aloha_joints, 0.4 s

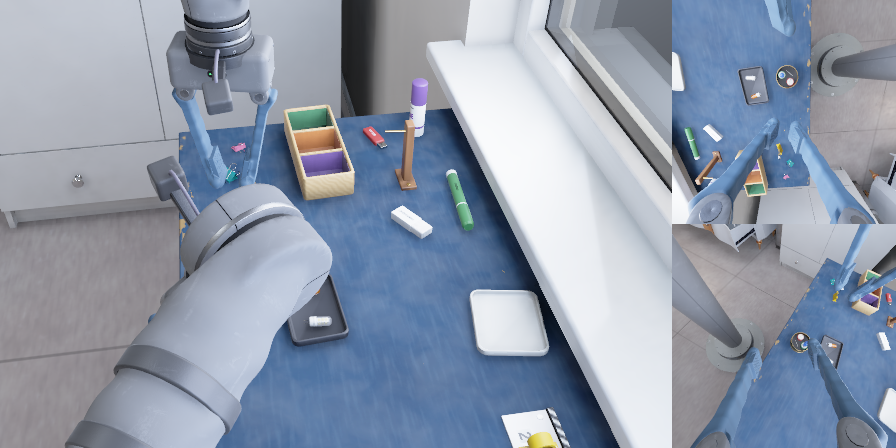R joints 62 47 -61 108 -102 94 -103, 445 -87 174, -22 61 -76, 80 56 23, 74. L joints 85 28 -79 103 -135 123 -73, 490 78 194, -1 0 -100, -97 25 1, 16. Camera 488 -600 713, 13 73 -67, 98 -17 0
[1.484, 0.490, -1.386, 1.804, -2.348, 2.153, -1.266, 0.13, 1.073, 0.814, -1.065, 1.888, -1.778, 1.639, -1.796, 0.59]

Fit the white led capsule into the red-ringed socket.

[1.323, 0.297, -1.335, 1.488, -2.549, 2.113, -0.424, 0.13, 0.608, 0.740, -0.871, 1.806, -1.657, 1.128, -1.392, 0.59]
